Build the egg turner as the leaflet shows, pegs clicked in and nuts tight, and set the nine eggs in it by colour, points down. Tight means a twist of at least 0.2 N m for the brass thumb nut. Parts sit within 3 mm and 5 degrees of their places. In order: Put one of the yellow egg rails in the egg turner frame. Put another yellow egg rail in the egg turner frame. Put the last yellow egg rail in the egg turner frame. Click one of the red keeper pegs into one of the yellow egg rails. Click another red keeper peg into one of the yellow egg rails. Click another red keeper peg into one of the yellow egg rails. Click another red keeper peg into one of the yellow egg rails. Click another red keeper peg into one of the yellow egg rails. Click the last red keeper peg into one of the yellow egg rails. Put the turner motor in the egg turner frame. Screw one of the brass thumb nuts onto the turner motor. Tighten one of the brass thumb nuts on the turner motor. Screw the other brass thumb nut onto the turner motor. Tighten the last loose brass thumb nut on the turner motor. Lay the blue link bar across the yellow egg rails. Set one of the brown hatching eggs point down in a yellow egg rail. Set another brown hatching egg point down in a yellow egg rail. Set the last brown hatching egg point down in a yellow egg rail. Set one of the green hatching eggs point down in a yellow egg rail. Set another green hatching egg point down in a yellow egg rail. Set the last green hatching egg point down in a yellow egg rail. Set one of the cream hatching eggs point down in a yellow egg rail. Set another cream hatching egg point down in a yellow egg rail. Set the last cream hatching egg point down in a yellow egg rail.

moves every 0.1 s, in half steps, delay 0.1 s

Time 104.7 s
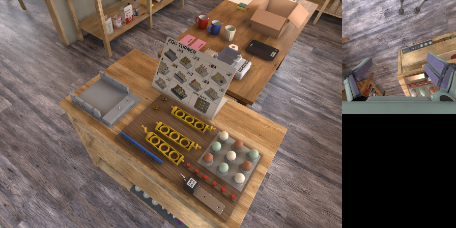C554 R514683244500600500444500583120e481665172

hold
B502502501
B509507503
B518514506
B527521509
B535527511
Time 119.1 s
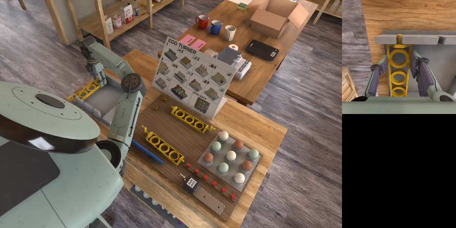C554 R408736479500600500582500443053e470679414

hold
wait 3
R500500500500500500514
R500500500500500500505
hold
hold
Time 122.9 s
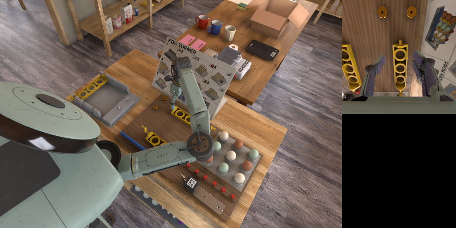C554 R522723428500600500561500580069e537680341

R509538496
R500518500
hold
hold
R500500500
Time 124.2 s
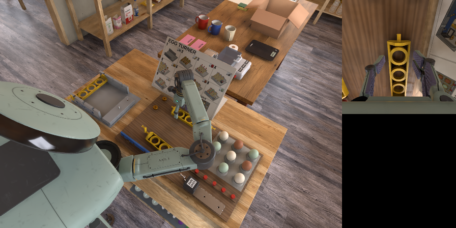C554 R525738427500600500560500580069e539688338

hold
hold
R500500500500500500460
R500500500500500500460
R500500500500500500460
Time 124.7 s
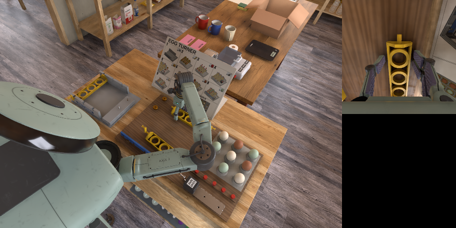C554 R525740426500600500560500580068e539689338

R500500500500500500460
R500500500500500500460
R500500500500500500490
R500500500500500500490
R500500500500500500490
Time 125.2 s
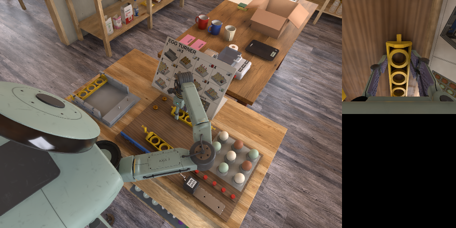C554 R525740426500600500560500580053e539689338

hold
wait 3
R498470501
R495438504
R480414510
R460410517500502500500
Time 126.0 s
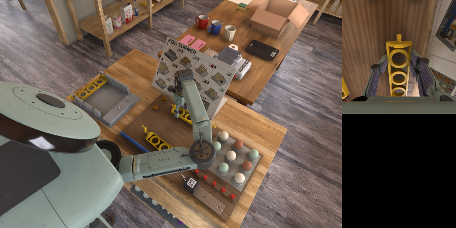C554 R525734427500600500560500580053e539686338

R439422525500512500500
R424442531500524500500
R420466533498532501500
R420482533498536501500
R424492531500538500500
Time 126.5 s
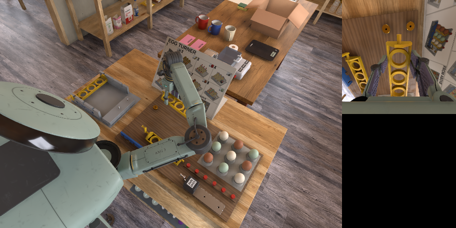C554 R509717433500600500571500570053e534675348

R424496531502540499500
R426498532500538500500
R424500531501538502500
R426500532501538502500
R422500532500540500500
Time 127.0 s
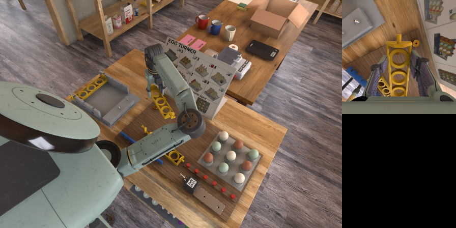C554 R490716441500600500591500542053e528668360

R425500533500538500500e472506560
R424500531500538500500e473516562
R424500531501538502500
R426500532502538499500
R424500531502540499500e456492552
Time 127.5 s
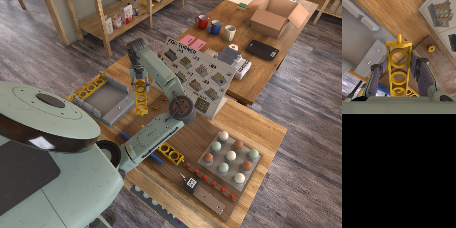C554 R470716449500600500600500508053e520667375

R424500531500540500500e458512558
R425500533501538502500e457512556
R426500532501538502500e452498550
R424500531500538500500
R422500532500538500500
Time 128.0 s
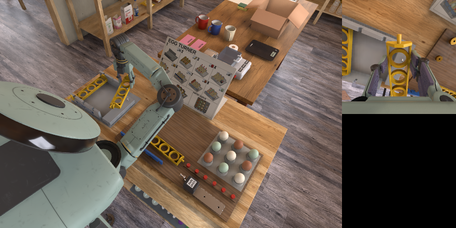C554 R450716458500600500596500473053e508667389

R420504533502538499500
R418508533503534500500e441522551
R416518534501524502500e440536554
R426530532501514502500
R451536521
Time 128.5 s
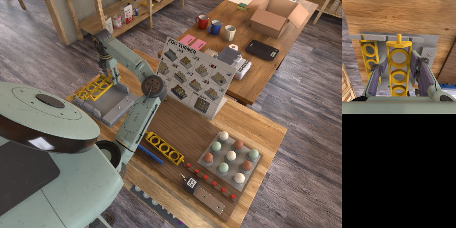C554 R429718466500600500584500445053e491670402

R474536509
R494524502500500500500
R500510500
hold
hold
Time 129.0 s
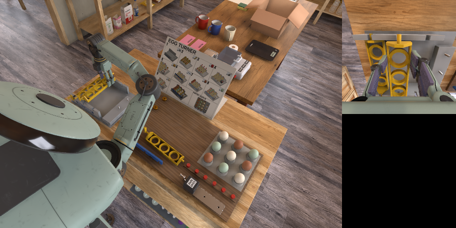C554 R422725469500600500582500443053e486673406

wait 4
R500502500
R500506500501500502500
R500510500
R500510500
R500512500
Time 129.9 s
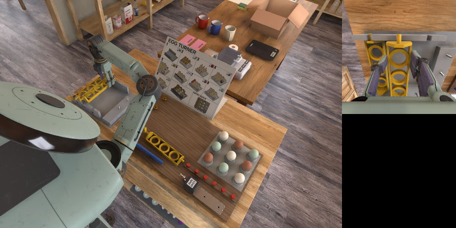C554 R422726469500600501582501443053e487673406

R500512500
R500512500
R500510500
R500510500
R500512500
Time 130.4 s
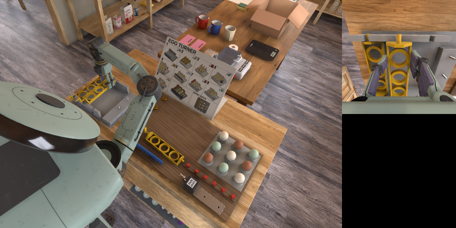C554 R422729469500600501582500443053e487675406

R500512500
R500512500
R500512500
R500512500
R500512500
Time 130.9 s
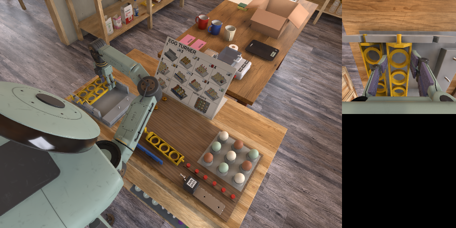C554 R422732469500600501582501443053e488676407

R500512500
R500512500
R500512500
R500510500
R500510500
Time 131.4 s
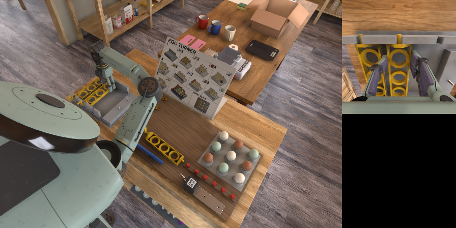C554 R422735469500600501582501443053e488678407

R500512500
R500510500
R500500500
hold
hold
hold
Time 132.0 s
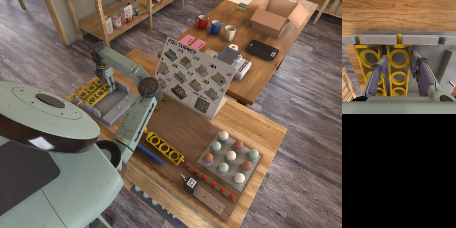C554 R422736469500600500582501443053e488678407

hold
hold
R500500500500500500515
R500500500500500500505
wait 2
R500492500
R500472500
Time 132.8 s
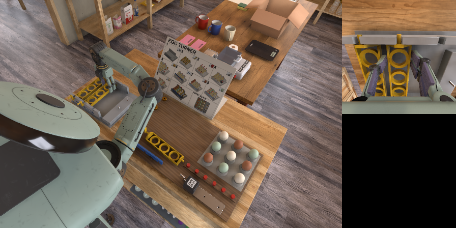C554 R422736469500600500582501443058e488678407

R505446494
R516424478500498500500
R533418461500492500511
R549434442500480500500
R558460430499470498500
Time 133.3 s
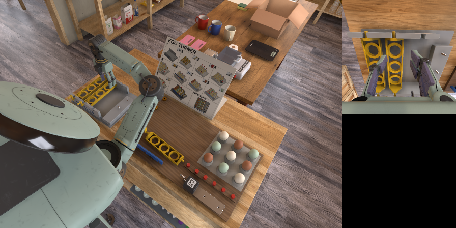C554 R425722465499600501583501445059e491671403

R563478427499462498500
R560490429497460500500
R560498429497460500500
R560500429497460500500
R561502428497460500500e565524443
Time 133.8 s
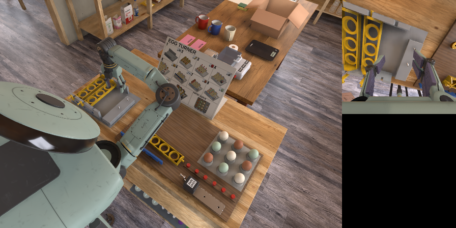C554 R441716447500600501596500473069e509668389

R561502428497460500500
R560502429498460501500
R560500426498458501500
R560500426497458500500
R561500428499460498500e542502415
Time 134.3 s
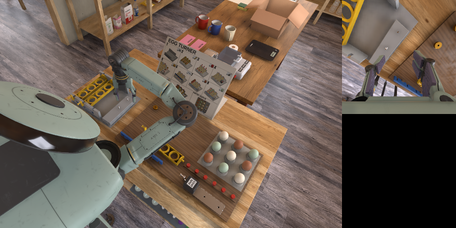C554 R456716428499600501600501509069e525675372

R561502428499460498500e539496404
R560500426497460500500e532488398
R560500429497460500500e527496398
R560502429497460500500e522498395
R558504427498460501500e518510395
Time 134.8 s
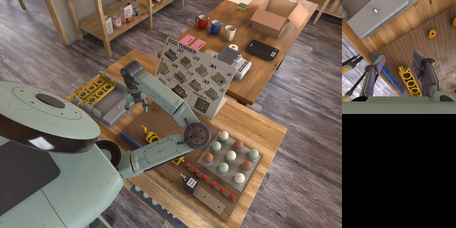C554 R472716410500600501590500543069e534675347

R560506429498460501500e511510390
R563514427499460498500e501506380
R560526429499466498500e494508380
R551546438497476500500e487506391
R541558450498488501500e487520415
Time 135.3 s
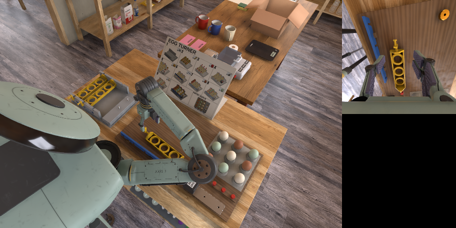C554 R487719391500600501570500572069e536677317

R523556471
R507542490
R502524499499498498500
hold
hold
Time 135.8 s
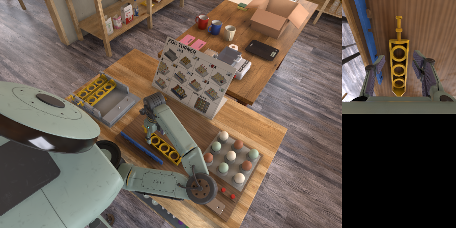C554 R493731384499600500565501576069e535683305

hold
hold
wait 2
R500522500
R498542501502502499500
R497546500
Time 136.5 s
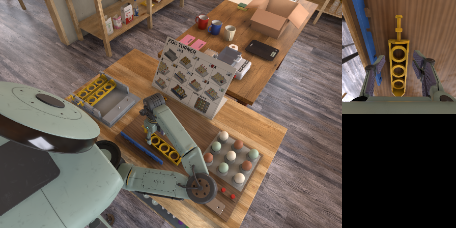C554 R493734384500600500565500576069e535683305

R500534500
R500518500
hold
hold
R500500500500500500460
R500500500500500500460
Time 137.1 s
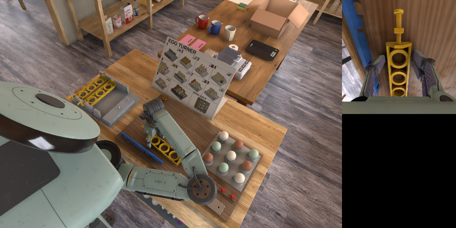C554 R493740384500600500566500575069e536686305

R500500500500500500460
R500500500500500500460
R500500500500500500460
R500500500500500500490
R500500500500500500490
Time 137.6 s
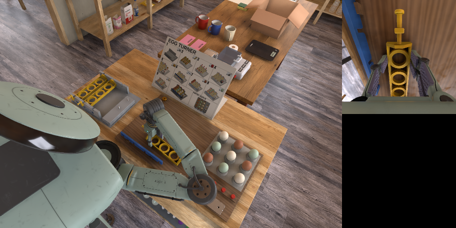C554 R493740384500600500566500575054e536686305

R500500500500500500490
hold
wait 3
R500472500
R497442502
R484418509
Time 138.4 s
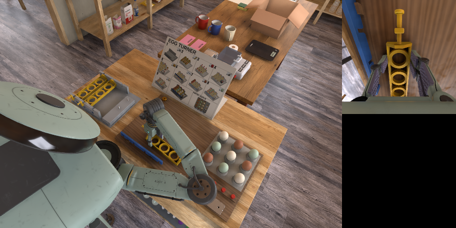C554 R493738384500600500566500575053e536685305

R468412521500496500500
R447424536498480501500
R431442548498464501500
R419462555498446501500
R414478558500436500500
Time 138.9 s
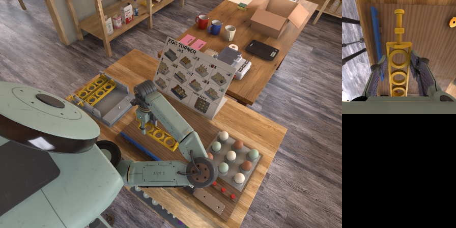C554 R483719391500600500556500583053e535673319

R414492558501432502500
R412498559501432502500
R414500558501432502500
R412500559500430500500
R414500558501432502500
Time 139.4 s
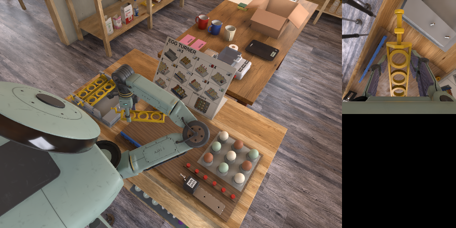C554 R460716406500600500498500600053e531671353

R412500559501432502500
R412500559503432500500
R412502559503432500500
R412506559501432502500
R415510557501440502500
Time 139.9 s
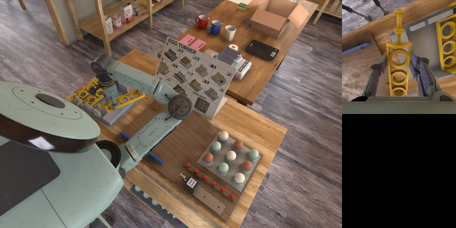C554 R437716421500600500441501580053e517672382

R425520553503460500500
R434530546503478500500
R461536528
R482536513
R498524504
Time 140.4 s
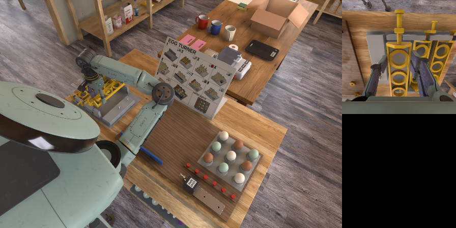C554 R419722433500600499418500557053e501676399

hold
R500500500500500500500
hold
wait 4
R501502502
R501506502
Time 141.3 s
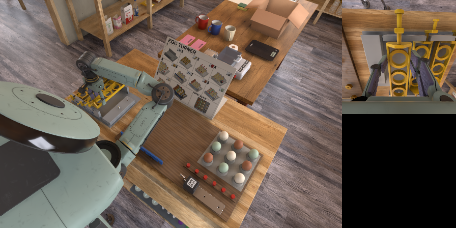C554 R419725434500600500418500557053e501678399

R500510500
R500512500
R500512500
R500512500
R500510500
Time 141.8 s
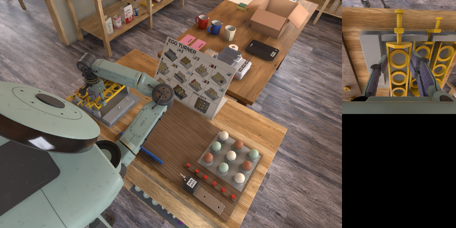C554 R419727434500600500418500557053e502679399

R500510500
R499512498
R499512498
R500512500
R501510502
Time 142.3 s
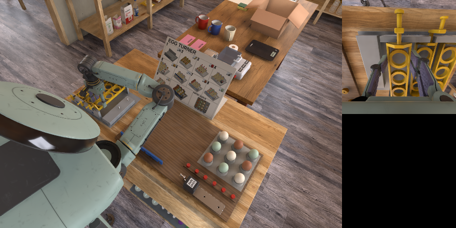C554 R419730434500600500418500557053e502680400

R500512500
R500510500
R500510500
R500512500
R500512500
